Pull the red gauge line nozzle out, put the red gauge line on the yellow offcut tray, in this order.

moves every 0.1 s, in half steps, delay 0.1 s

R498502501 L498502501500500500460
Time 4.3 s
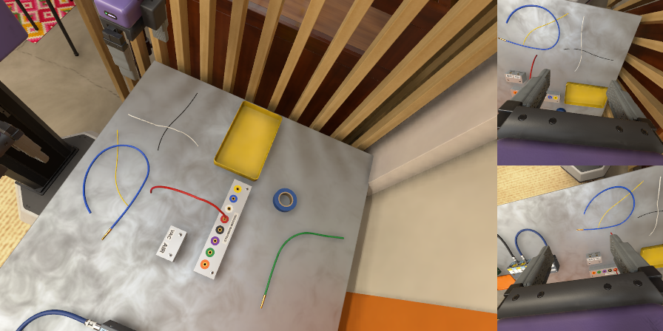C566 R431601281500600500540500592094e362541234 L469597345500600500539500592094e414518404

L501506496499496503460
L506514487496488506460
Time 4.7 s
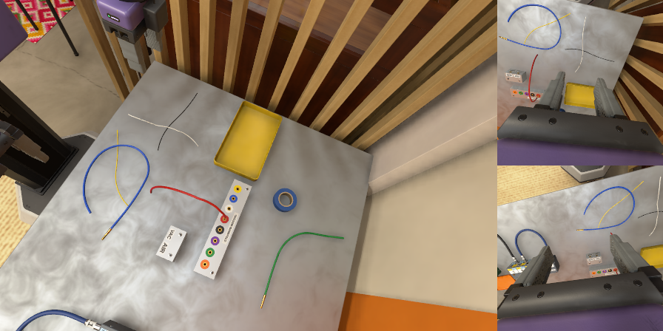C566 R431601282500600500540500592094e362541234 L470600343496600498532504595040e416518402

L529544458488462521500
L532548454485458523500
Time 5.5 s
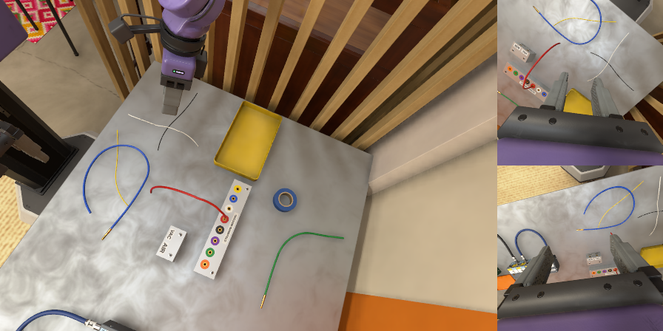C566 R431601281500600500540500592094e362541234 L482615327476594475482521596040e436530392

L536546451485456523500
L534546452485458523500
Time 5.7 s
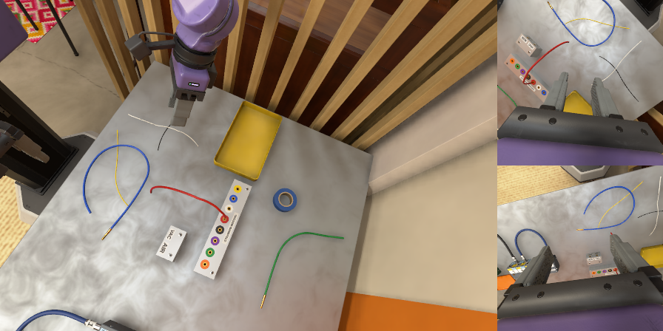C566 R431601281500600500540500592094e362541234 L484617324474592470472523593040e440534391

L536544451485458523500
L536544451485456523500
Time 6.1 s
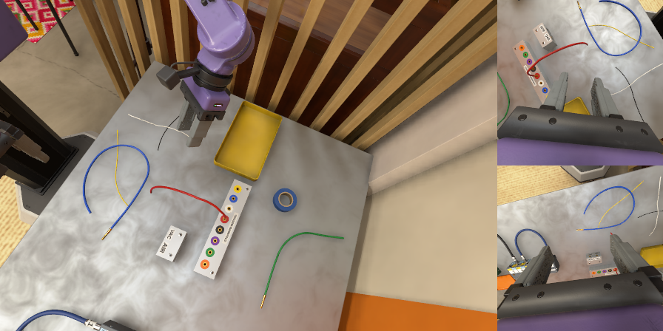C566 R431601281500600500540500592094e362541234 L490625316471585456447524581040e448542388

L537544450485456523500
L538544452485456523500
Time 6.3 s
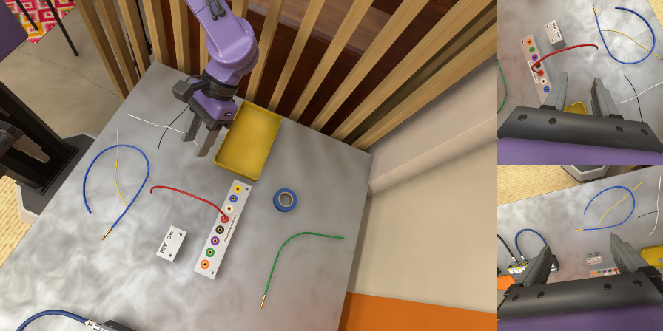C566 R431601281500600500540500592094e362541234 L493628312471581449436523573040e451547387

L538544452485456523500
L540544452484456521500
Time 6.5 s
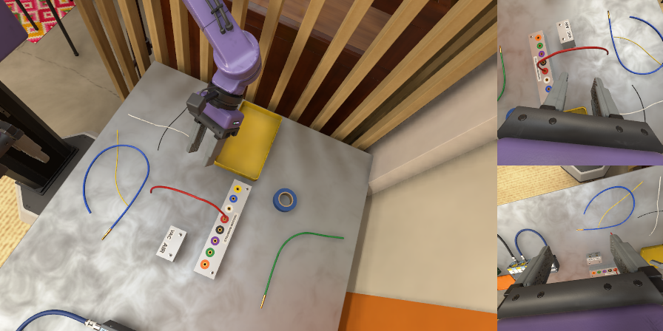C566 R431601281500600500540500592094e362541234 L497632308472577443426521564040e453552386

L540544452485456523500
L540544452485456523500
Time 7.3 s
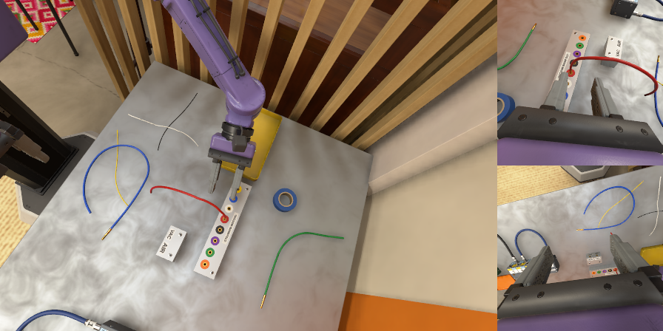C566 R431601281500600500540500592094e362541234 L511646292488560421402504518040e460573381

L522520477493478509500
L510512488
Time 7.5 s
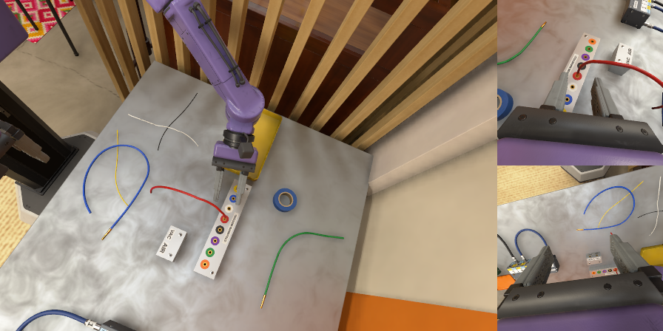C566 R431601281500600500540500592094e362541234 L513649290492558419401501511040e460576380

hold
hold
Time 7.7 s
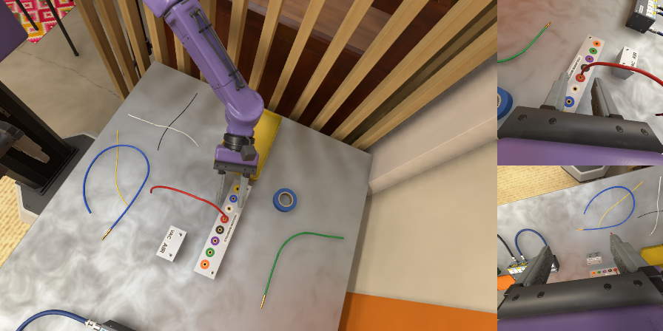C566 R431601281500600500540500592094e362541234 L513649289493558419400500509040e460577379

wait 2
L499502498
L495510487
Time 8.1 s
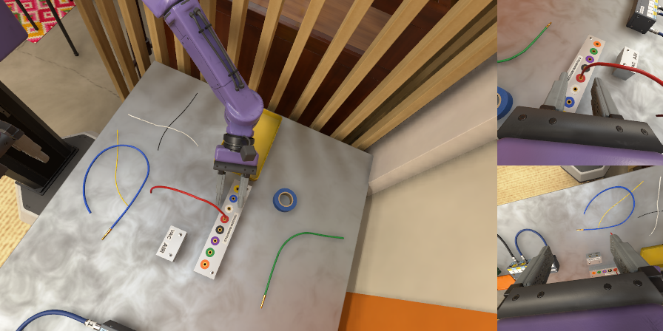C566 R431601281500600500540500592094e362541234 L513649289493557418400500508040e460577379

L492518473
L490526461
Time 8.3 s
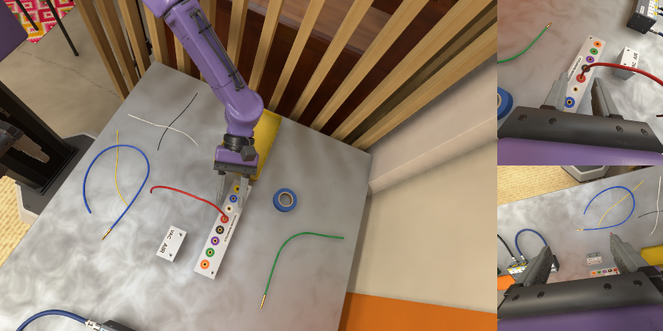C566 R431601282500600500540500592094e362541234 L513650287493557418400500508040e460578378

L490528459500498500500
L492526465
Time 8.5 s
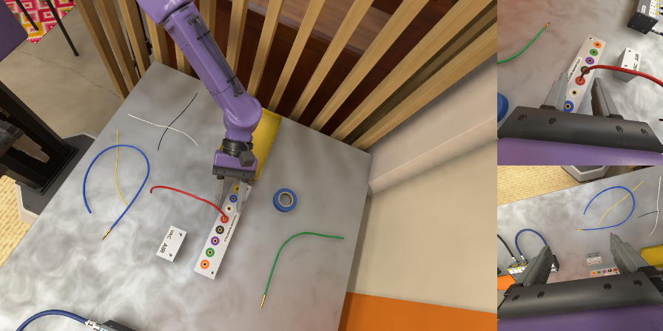C566 R431601282500600500540500592094e362541234 L513652285493557418400500509040e459581375

L492520473
L496512484
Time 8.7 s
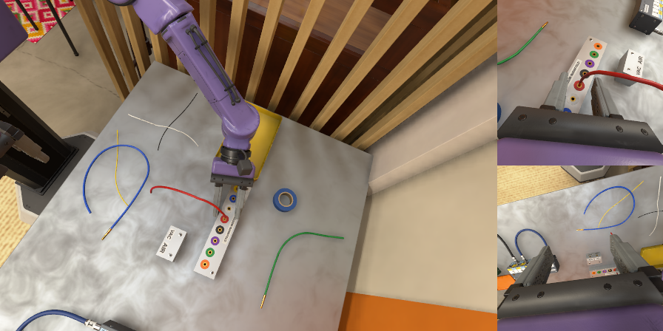C566 R431601281500600500540500592094e362541234 L512654281494558418400500508040e459583373

hold
hold
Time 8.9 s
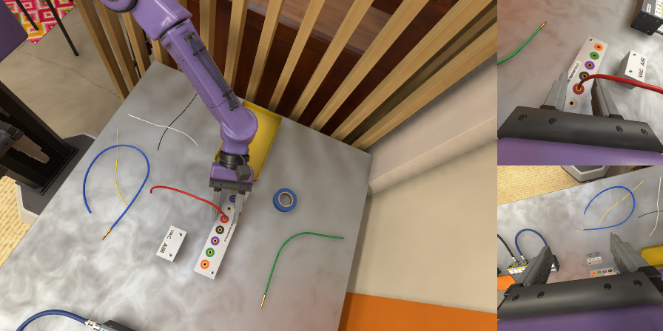C566 R431601281500600500540500592094e362541234 L512655280494557418400500508040e458584372

hold
hold
hold
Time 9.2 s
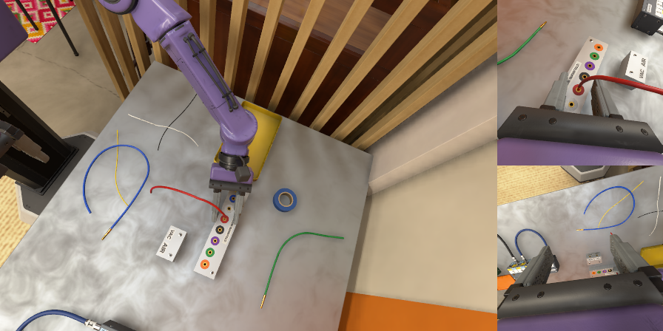C566 R431601281500600500540500592094e362541234 L512655280494557418400500508040e458584372

L498500501498500501460
hold
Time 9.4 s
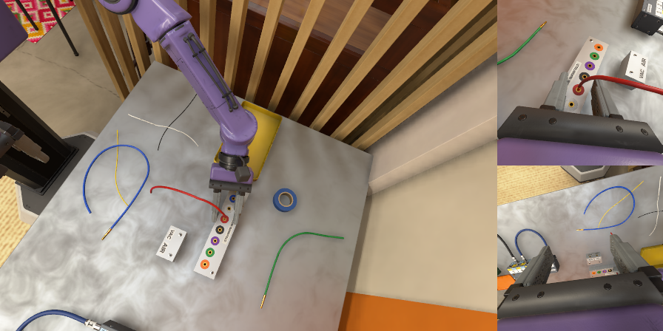C566 R431601281500600500540500592094e362541234 L512655280494557418400500508023e458584373

hold
hold
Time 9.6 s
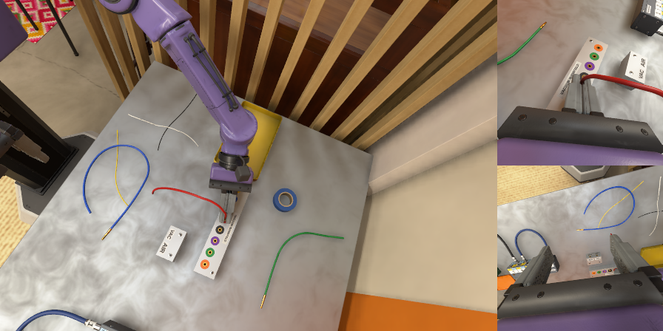C566 R431601281500600500540500592094e362541234 L512655280494557418400500508004e458584373

L498498501
L498492501
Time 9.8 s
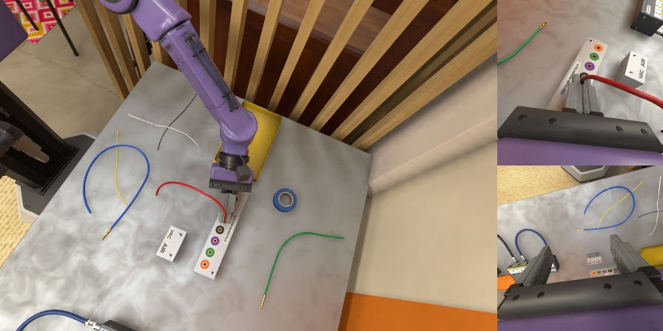C566 R431601281500600500540500592094e362541234 L512655280494557418400500508004e458584373

L498482501
L498468501
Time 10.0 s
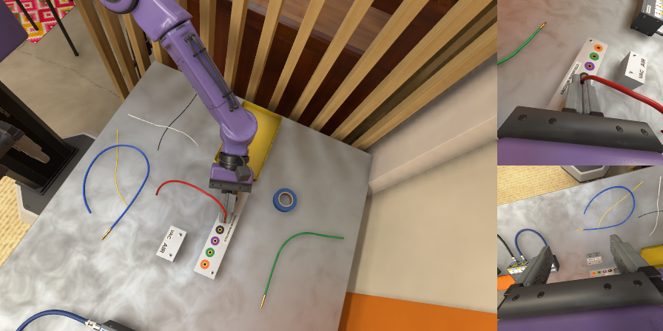C566 R431601281499600500540500592094e362541234 L512654280493557418400499508004e458584373

L498454501
L498442501499500498500
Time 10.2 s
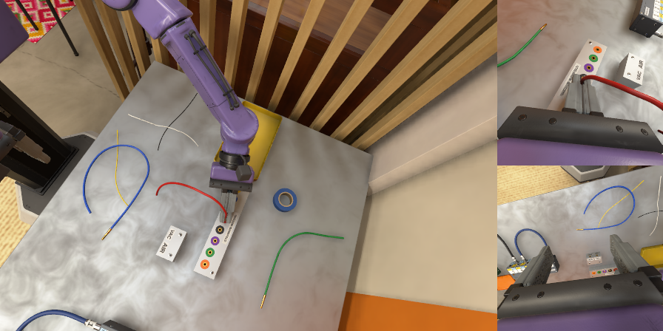C566 R431601281499600500540500592094e362541234 L512651280494557418400500508004e459581373

L498442501
L500444500
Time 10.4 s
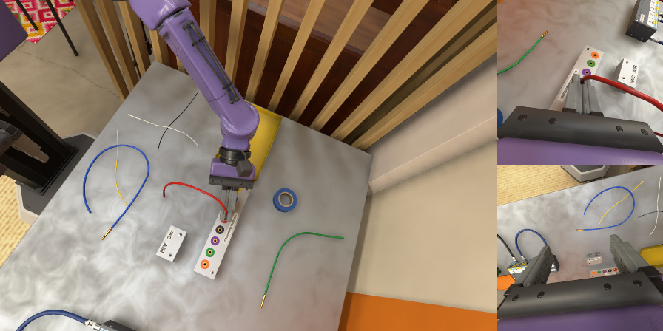C566 R431601282500600500540500592094e362541234 L512646280494557418400500508004e458577374

L500456500
L498474501
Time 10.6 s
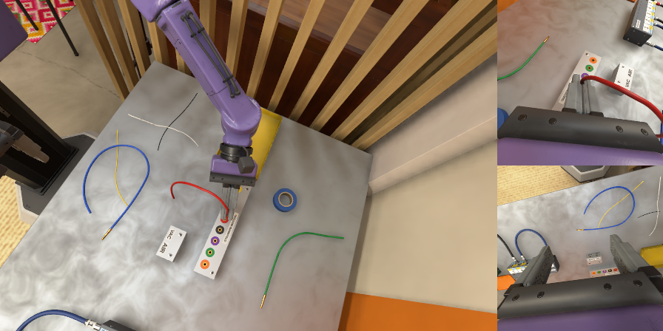C566 R431601281499600500540500592094e362541234 L512641280494557418400500508004e458574375

hold
hold
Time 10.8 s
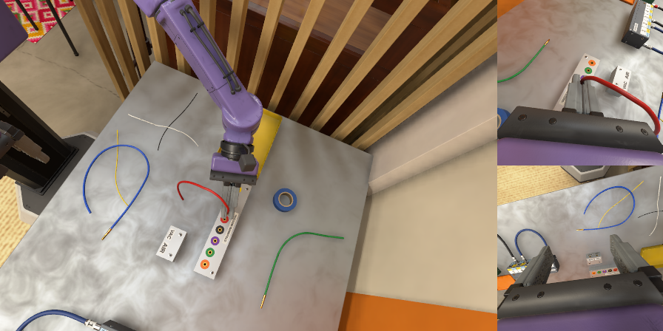C566 R431601281500600500540500592094e362541234 L512640280494557418400500508004e458573375

L498500501
hold
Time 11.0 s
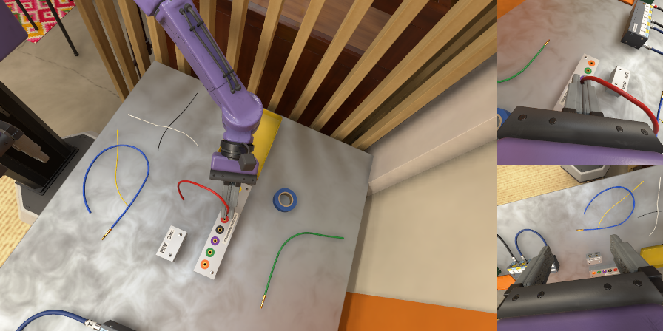C566 R431601281500600500540500592094e362541234 L512640280494557418400500508004e458573375

hold
L499490504502504495500
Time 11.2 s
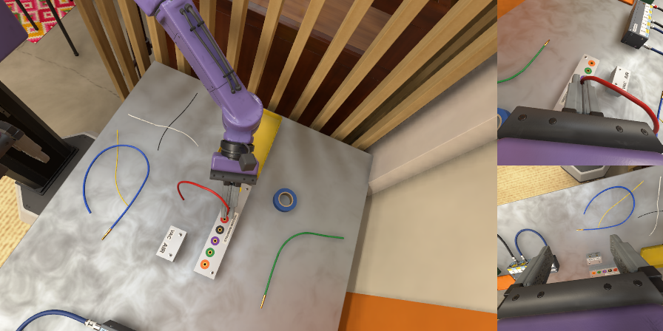C566 R431601281500600500540500592094e362541234 L512640280494557418400500508004e458573375

L503478508506510487500
L505462513511518477500
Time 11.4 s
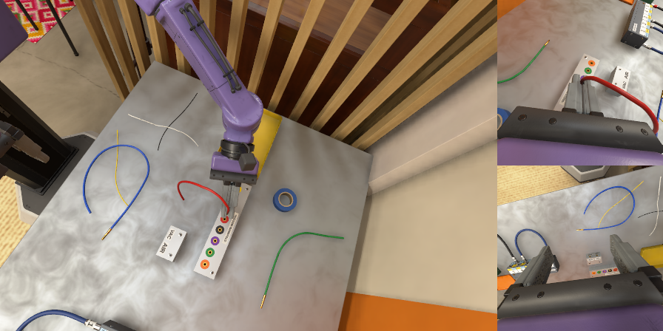C566 R431601281500600500540500592094e362541234 L512639281494558419400502510004e458572375

L509450518513524470500
L510442522515528465500
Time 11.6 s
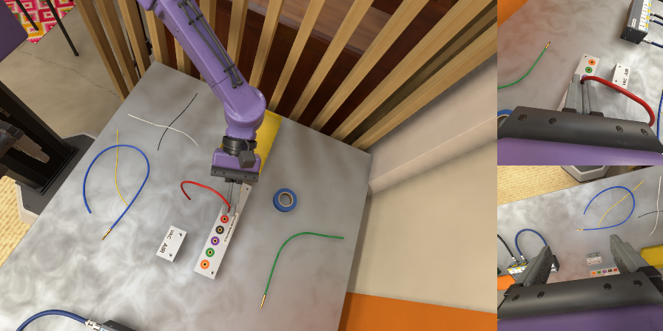C566 R431601281500600500540500592094e362541234 L513635282493561421402510516004e457569375

L511440524515530465500
L511444526517530464500
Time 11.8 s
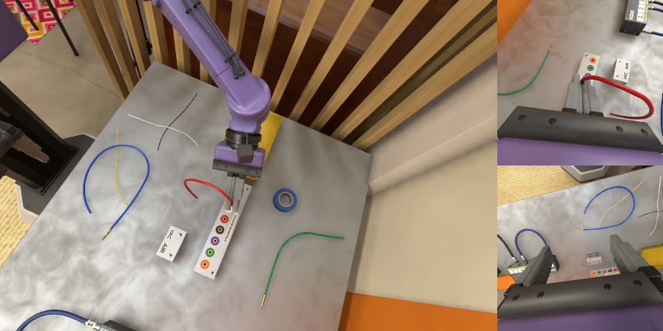C566 R431601281500600500540500592094e362541234 L514630284493565424405519525004e456565375

L514448527517530464500
L516452528516530462500
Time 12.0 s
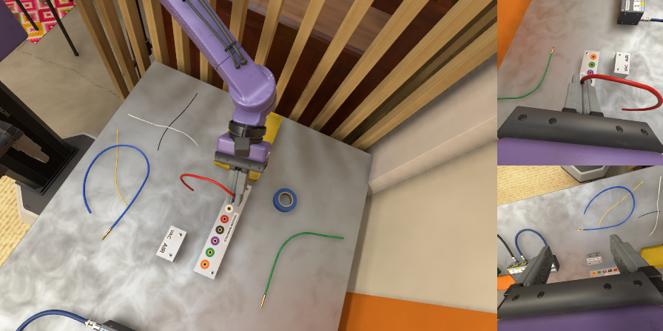C566 R431601281500600500540500592094e362541234 L515625286494569428410527534004e455562374

L516456528516530462500
L517460530516530462500
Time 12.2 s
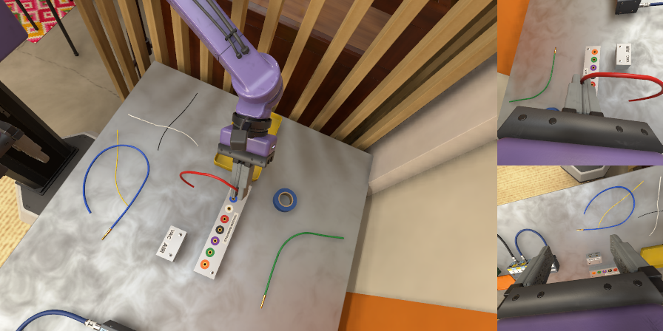C566 R431601281500600500540500592094e362541234 L517621289496574433419537545004e454560374

L518462532514528463500
L520468533515528465500
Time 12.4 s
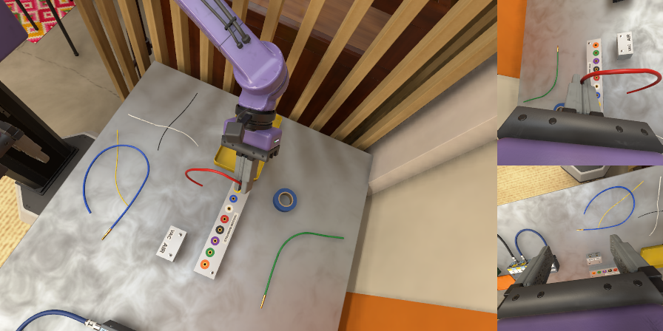C566 R431601281500600500540500592094e362541234 L519617292499577436427543553004e453558374

L521472535515528465500
L521476535517530464500
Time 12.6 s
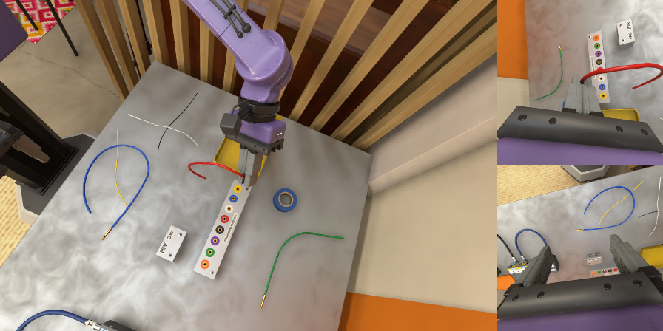C566 R431601281500600500540500592094e362541234 L521615294502580439436548561004e452556375

L521478535516530462500
L521480535516530462500
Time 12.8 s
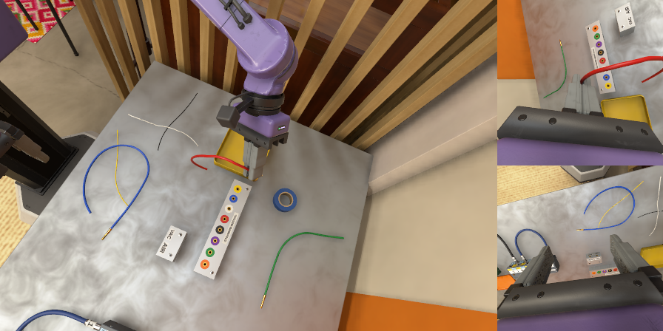C566 R431601281500600500540500592094e362541234 L522614297504581442444550566004e451555375

L524482536516530462500
L524484538516528462500
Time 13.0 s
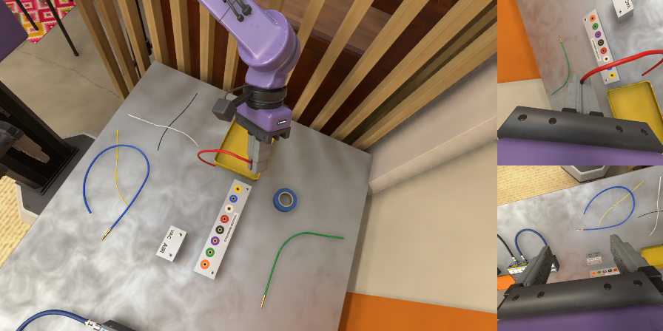C566 R431601281500600500540500592094e362541234 L524612300509583445456552573004e451553376

L524486538517528464500
L524488538515528465500
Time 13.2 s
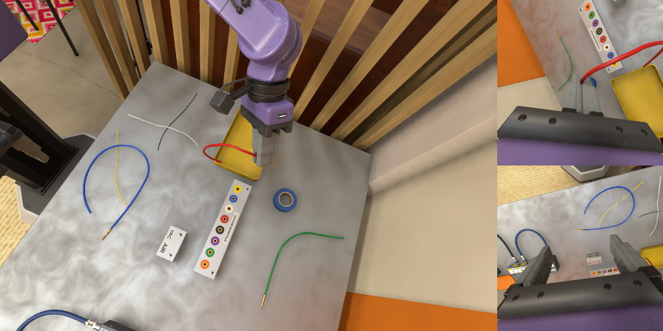C566 R431601281500600500540500592094e362541234 L527611303513585448468553578004e450551377

L524490538515530465500
L527492539516530462500
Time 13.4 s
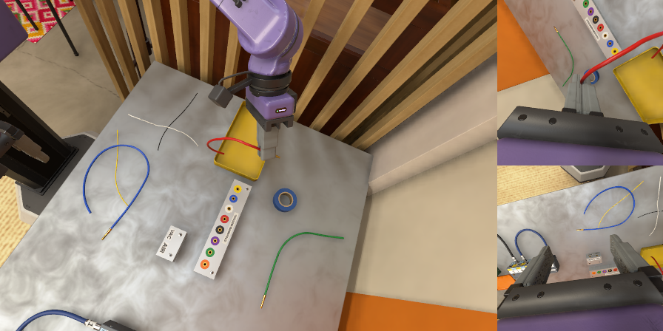C566 R431601281500600500540500592094e362541234 L529610306517585450480552583004e449549378

L527494539516528462500
L527494539516528462500
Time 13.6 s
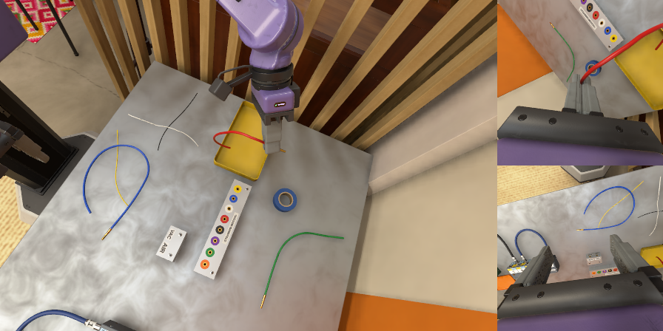C566 R431601281500600500540500592094e362541234 L532609310524585453496549587004e449548379

L527496539516528462500
L527496539516530462500
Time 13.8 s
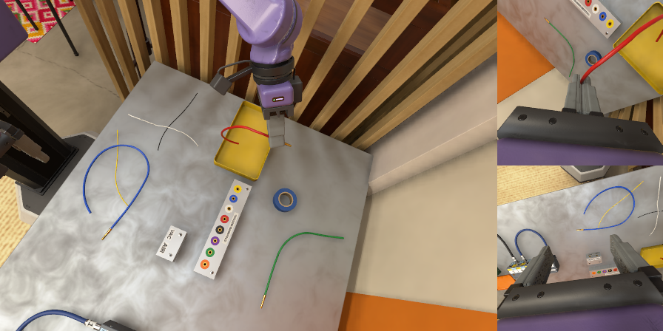C566 R431601281500600500540500592094e362541234 L534609312528585454506546589004e448546381

L527496539516530462500
L527496539515528465500
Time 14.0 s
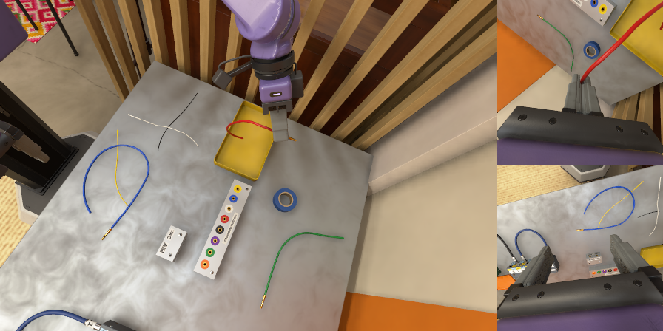C566 R431601281500600500540500592094e362541234 L536608315533583456518541590004e448545383

L527496539515528465500
L523498534513524470500
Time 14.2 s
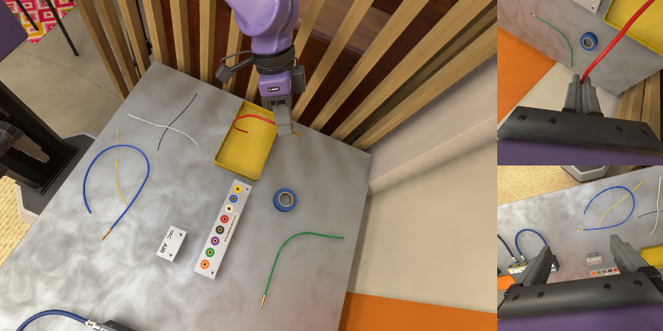C566 R431601281500600500540500592094e362541234 L539608319538581456529534589004e448544385

L516498526510518475500
L510498516507510485500
